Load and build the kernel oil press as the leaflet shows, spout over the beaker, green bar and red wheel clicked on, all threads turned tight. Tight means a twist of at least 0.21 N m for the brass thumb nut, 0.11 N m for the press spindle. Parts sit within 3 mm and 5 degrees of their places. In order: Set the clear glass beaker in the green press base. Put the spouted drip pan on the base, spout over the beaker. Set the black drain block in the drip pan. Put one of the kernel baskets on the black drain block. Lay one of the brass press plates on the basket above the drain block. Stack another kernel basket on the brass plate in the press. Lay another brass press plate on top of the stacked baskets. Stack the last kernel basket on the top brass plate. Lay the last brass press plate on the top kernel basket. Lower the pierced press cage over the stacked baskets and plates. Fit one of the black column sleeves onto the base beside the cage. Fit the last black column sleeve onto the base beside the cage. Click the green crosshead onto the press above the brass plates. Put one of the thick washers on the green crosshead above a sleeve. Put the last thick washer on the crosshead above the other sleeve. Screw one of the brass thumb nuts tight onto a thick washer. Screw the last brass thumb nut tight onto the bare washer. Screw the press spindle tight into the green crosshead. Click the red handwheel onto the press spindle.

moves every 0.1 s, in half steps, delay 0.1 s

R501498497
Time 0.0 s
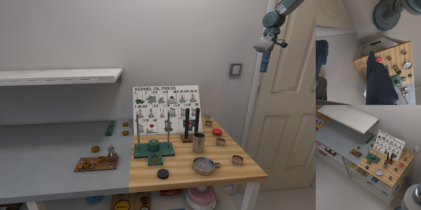C521 R647540481500600499448499414090e681414416

E507503
E524511
E550522
E579535
E608548
E632560
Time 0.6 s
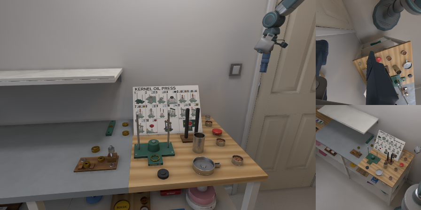C521 R647540481500600499448499414090e681414416

E652569
E666575
E674578
E674578
E667575
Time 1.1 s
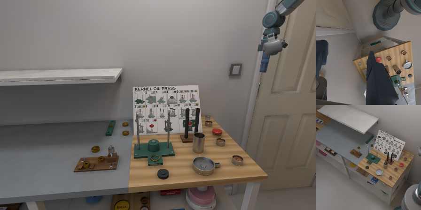C521 R647540481500600499448499414090e681414416

E654569
E634560
E610549
E580536
E549522
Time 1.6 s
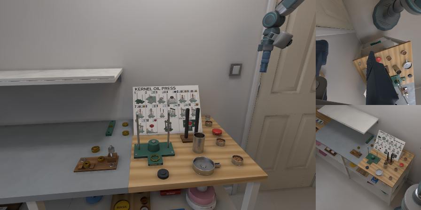C521 R647540481500600499448499414090e681414416

hold
hold
hold
hold
hold
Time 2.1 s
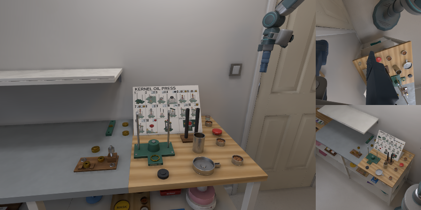C521 R647540481500600499448499414090e681414416

hold
R486516504500498500460
R469538514500494500460
R448566526500490500460
R434582534501486502480
R428590536503482501500
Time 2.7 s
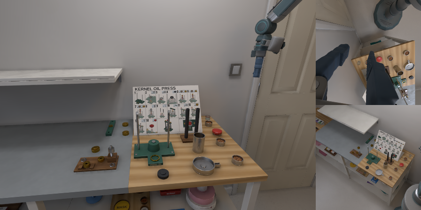C521 R639550485500600499453499412049e675419423

R428590535503480501500
R427590533503478501500
R427592533501478502500
R427592534503480501500
R427592536503480501500
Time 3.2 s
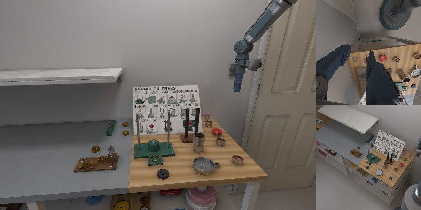C521 R620574495501600499470499405046e658437441

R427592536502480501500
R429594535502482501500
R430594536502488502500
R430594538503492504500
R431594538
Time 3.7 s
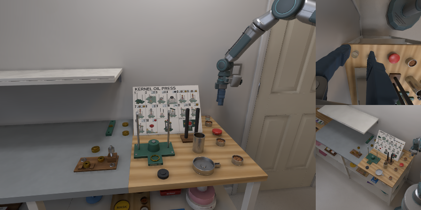C521 R601599505501600499484499401046e643463452

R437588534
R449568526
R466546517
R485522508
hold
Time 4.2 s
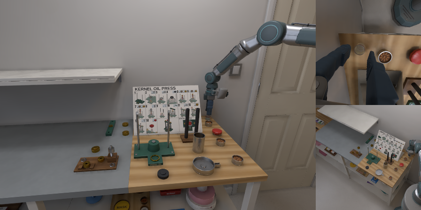C521 R588618512500600500485500401046e635490457

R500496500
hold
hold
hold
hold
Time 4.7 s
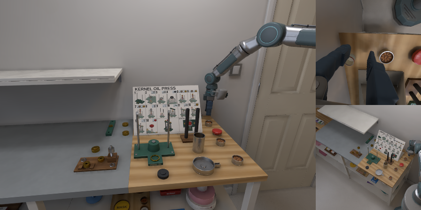C521 R588619513500600500485500401046e635492457

hold
R501482485504486499500
R502466471510470500500
R506448462516454499500
R512442461522442496500
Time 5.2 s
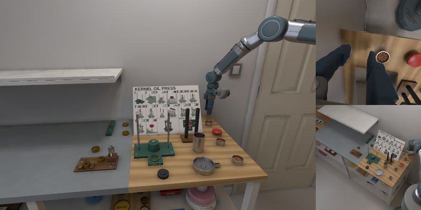C521 R588615509499600505499505400046e635486455

R516442473523438494500
R518448487521438492500
R521458509519444489500
R522468526520446487500
R517480540522446486500
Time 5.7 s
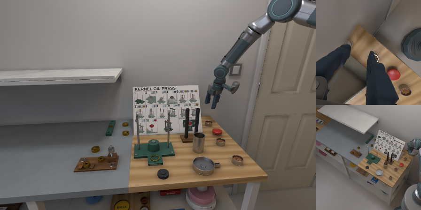C521 R592602507497597523551521416046e636466448

R508494547523444484500
R496510551523442481500
R483522550526438477500
R474530547529438474500
R467536541531438471500
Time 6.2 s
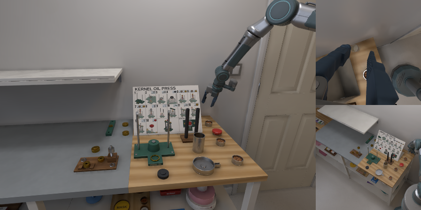C521 R592604520496591540589522460046e636469449

R461540538529442471500
R460540536527448473500
R465534529521460478500
R475526518517474485500
R487512508509488493500
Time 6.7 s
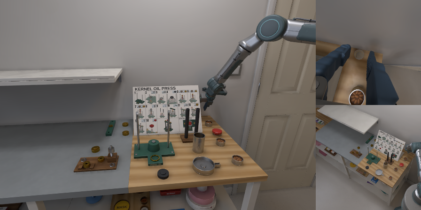C521 R583615529494583556600502507046e630485450

R496504500504496498500
hold
R502498496
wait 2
R502496496
R503494494
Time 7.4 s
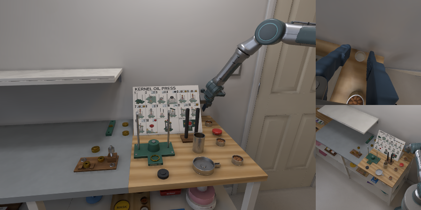C521 R581616530494581558599500511046e628489450

hold
hold
R502496496
hold
R502498500
R499500506
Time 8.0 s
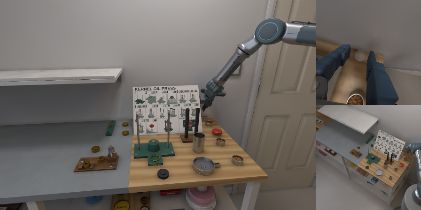C521 R582616530494581558599500511046e629489450

R497506508
R499512506
R500518504
R502524500
R502528498
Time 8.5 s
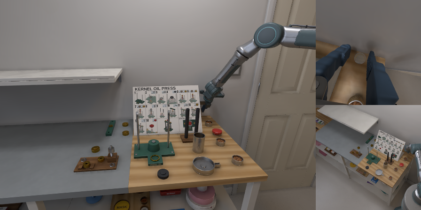C521 R581620532494581558599500511046e629493451

R502530496
R500526496
R498518496
R498508496
R498502496
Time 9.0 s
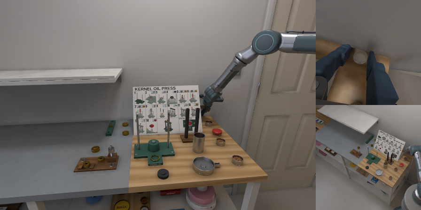C521 R580627532494581558599500511046e628500452

R498498496500500500484
hold
hold
hold
hold
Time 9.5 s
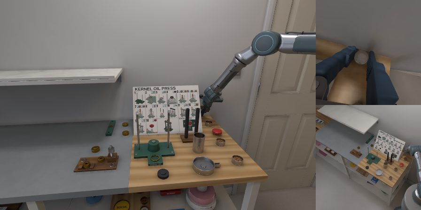C521 R580627532494581558599500511033e628501451

hold
R502496496502500500497
hold
hold
hold
R503484488
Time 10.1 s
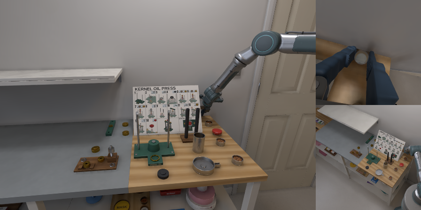C521 R580627532494581559599500511033e628501451

R506468481
R511446477500498500500
R519432478
R527412477500496500500
R534396472498496500500
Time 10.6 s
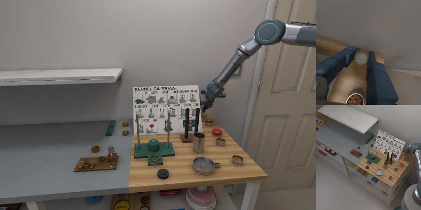C521 R582616528493581559599500512033e628489450

R539382465498494500500
R542376460
R542374454500494500500
R539376448498494500500
R540378440498494500500
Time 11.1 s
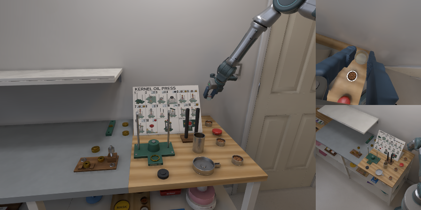C521 R592585519489581558598501518033e637458443

R538382434498492498500
R536390422500492498500
R533396413500492500500
R531406402498492500500
R527414393498492499500
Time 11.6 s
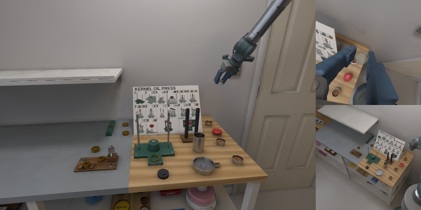C521 R601556500484581557597501525033e652430426

R524428384499492498500
R519438376499490497500
R518448371499490497500
R517454368498492499500
R515460365498492499500
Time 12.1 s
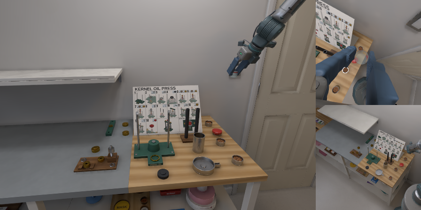C521 R606539470481581555595500533033e667414403

R515462367498492499500
R516464369498492499500
R517466376498494499500
R517470401498496499500
R514478430498496499500
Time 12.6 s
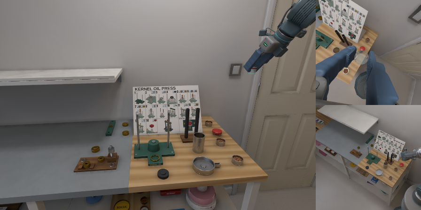C521 R610530437477581555592500538033e684407385

R509488465
hold
hold
R503498499
hold
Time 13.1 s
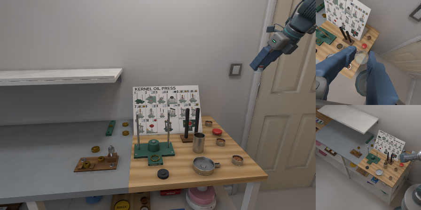C521 R611528431477581554592500540033e690406382

B499504496
B499512488
B498521478
B497529469
B496537461
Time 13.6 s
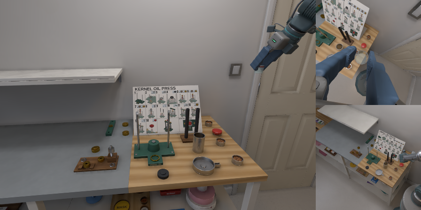C521 R612528430479581554593500536033e689406378

B496545454
B496551447
B496557440
B496563434
B496567430
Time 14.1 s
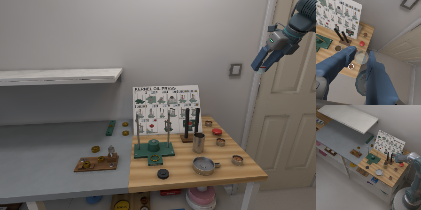C521 R611528424489581557598500518033e678406360

B496570427
B496572425
B496574423
B496574423
B496573424
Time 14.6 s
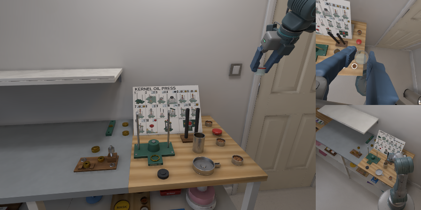C521 R607528416505581558600500491033e655406337

B496571426
B496568429
B496563434
B496558439
B496553445
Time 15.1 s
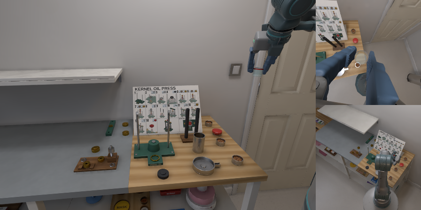C521 R602528410520581555594500466033e628406321

B497546452
B497538460
B497531468
B498523476
B499514485
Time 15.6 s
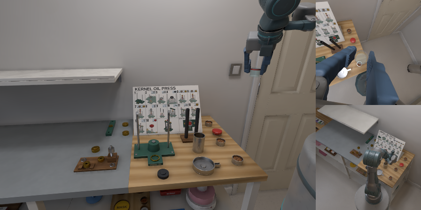C521 R598528407528581551588500452033e609406315

B500506494
B500508500
B502518501
B503531500
B505542500
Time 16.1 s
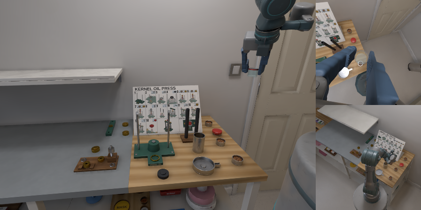C521 R595528407528581551587501450033e603406314

B506552500
B506560500
B507565500
B507567500
B507567500
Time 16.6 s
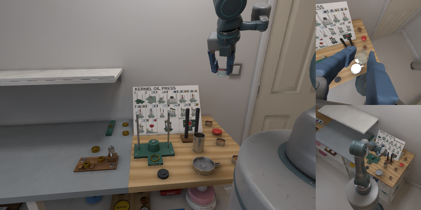C521 R564528407529581551587500450033e575406314

B506563500
B506558501
B506550501
B505540500
B503528500
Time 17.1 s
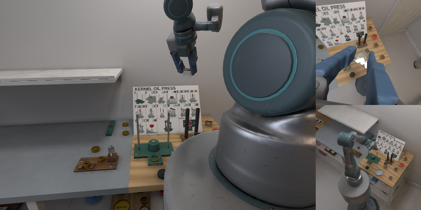C521 R533528407529581551587500450033e544406315

B501515500
hold
hold
hold
hold
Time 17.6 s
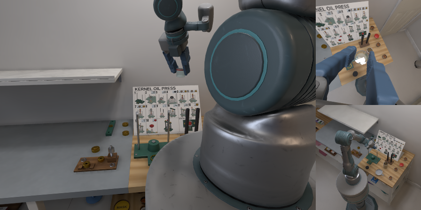C521 R528528407529581551587500450033e536406314

hold
hold
hold
hold
R501500497
R501504497e499506503
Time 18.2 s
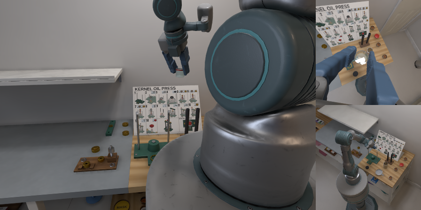C521 R528528407529581551587500450033e536406315

R501512497e500516500
R501520497e500524500
R501528497e500532500
R501534497e500538500
R501542497e499542503
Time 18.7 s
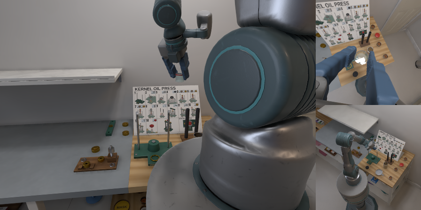C521 R528533407529581551587500450033e536410315

R502546499e497544506
R502550499e496544509
R501548497e497544506
R501542497e499544503
R501542497e499544503
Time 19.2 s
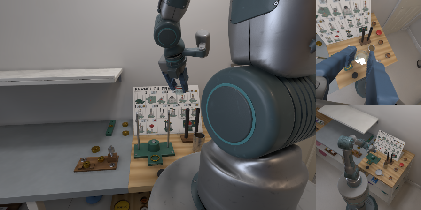C521 R528546407529581551587500450033e535422316

R501542497e499544503
R501540497e500544500
R501540497e500544500
R501542497e499544503
R501540497e499544503
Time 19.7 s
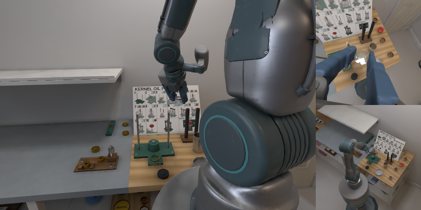C521 R528558407529581551587500450033e535433316

R501538497e500542500
R501540497e499542503
R501542497e499542503
R502540499e498544501
R502538499e502544499
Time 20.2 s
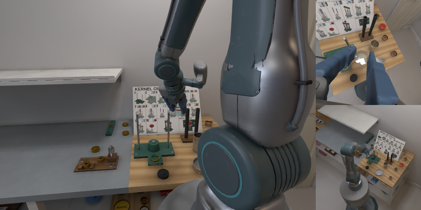C521 R528569407529581551587500450033e535444316

R501540497e500544500
R501540497e498544501
R501540497e500542500
R501542497e499542503
R501540497e499542503
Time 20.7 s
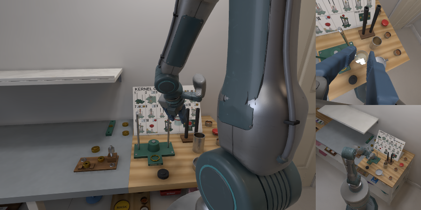C521 R528580407529581551587500450033e535456316

R499538498e500542500
R502538499e500544500
R502540499e500544500
R501540497e500544500
R501542497e499544503
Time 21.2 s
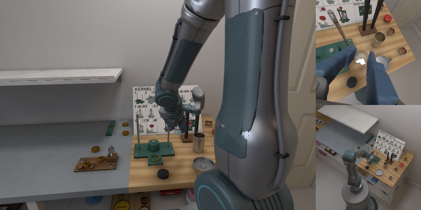C521 R528591407529581551587500450033e535467316

R501542497e499542503
R502540499e499542503
R501538497e500542500
R501540497e500542500
R501540497e499544503
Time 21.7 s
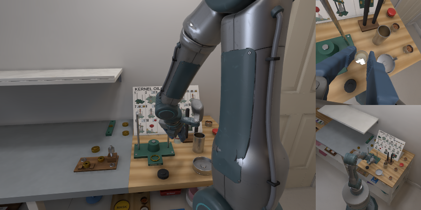C521 R528602407529581551587500450033e535478316

R500538500e500542500
R500536500e501542497
R501530497e504542491
R501524497e504534491
R501514497e503522496
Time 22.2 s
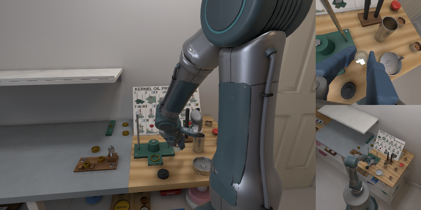C521 R528612407529581551587500450033e536489315

R502506499e499510503
hold
R501500497
hold
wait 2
R470494501500498500500
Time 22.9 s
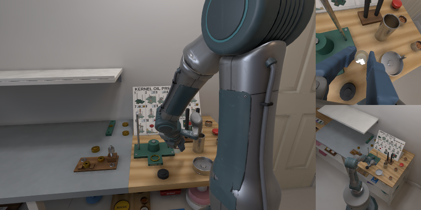C521 R528613407529581551587500450033e536492315

R438492500501494502500
R407494501500490500500
R397502502500486500500
R408512500500488500500
R434518497500490500500
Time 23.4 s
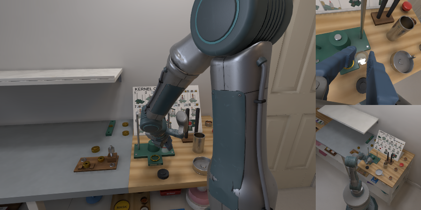C521 R511613408526581553590500456033e531492318

R467512496
R490504498501498502500
hold
hold
hold
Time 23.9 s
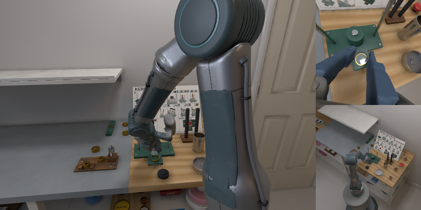C521 R502615407524581554592500460033e527493322

hold
R504498498
R504498500
hold
hold
hold
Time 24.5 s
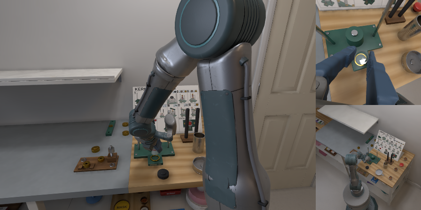C521 R502616408524581554592500460033e527493322

R502488499
R501482497
R503484497
hold
hold
hold
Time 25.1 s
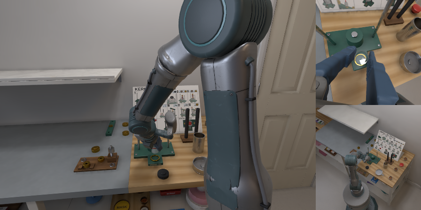C521 R503613407524581554592500460033e529493320

R503506501483500507500
R504514505470500511500
R504514505476500510500
R500510500
R500506496
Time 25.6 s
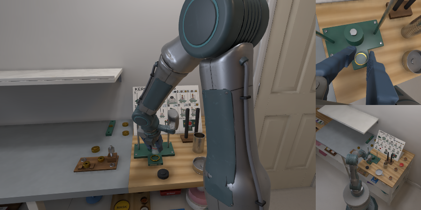C521 R503616409519589541592500460033e529493323

R501508497
R502510499
R502508499
hold
hold
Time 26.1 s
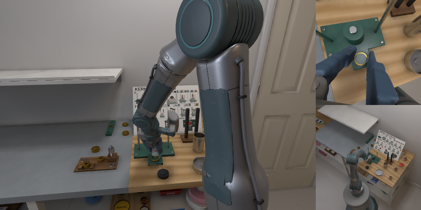C521 R503619408519589541592500460033e528494325

R501498497
hold
R502498499500500500509
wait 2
R501498497
hold
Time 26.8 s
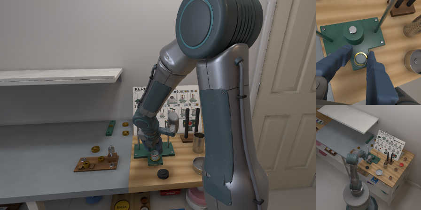C521 R503619408519589541592500460042e528494325

R503498497
R505498498
hold
hold
hold
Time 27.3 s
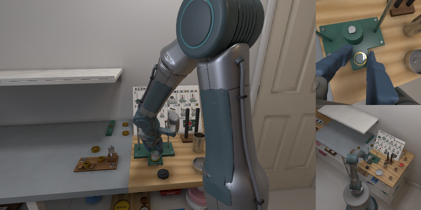C521 R503619408519589542592500460042e528494325

R501500497
R499502498
hold
R497500499500500500488
hold
hold
